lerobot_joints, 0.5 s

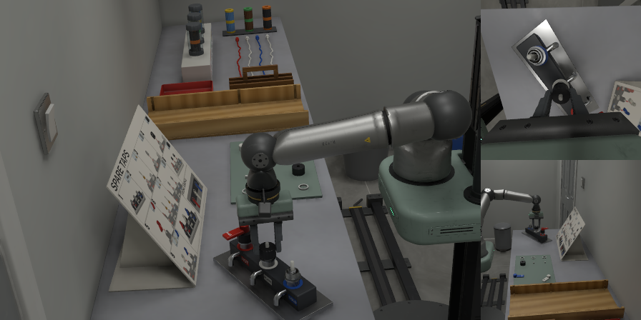R joints -86 66 -82 93 -114 -81 82, 462 358 896, 0 0 -100, 100 7 0, 35. Torso joints 456. Base. Camera 488 1516 1710, 1 -89 -46, -100 3 -8
{"j1.pos": -85.8, "j2.pos": 65.5, "j3.pos": -81.7, "j4.pos": 93.1, "j5.pos": -114.1, "j6.pos": -81.2, "j7.pos": 82.3, "grip.pos": 32, "t1.pos": 455.9, "forward.pos": 0.0, "left.pos": 0.0, "turn_left.pos": 0.0}

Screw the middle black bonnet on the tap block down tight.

{"j1.pos": -86.2, "j2.pos": 68.2, "j3.pos": -84.4, "j4.pos": 93.1, "j5.pos": -111.4, "j6.pos": -83.5, "j7.pos": 103.4, "grip.pos": 44, "t1.pos": 457.3, "forward.pos": 0.0, "left.pos": 0.1, "turn_left.pos": 0.0}
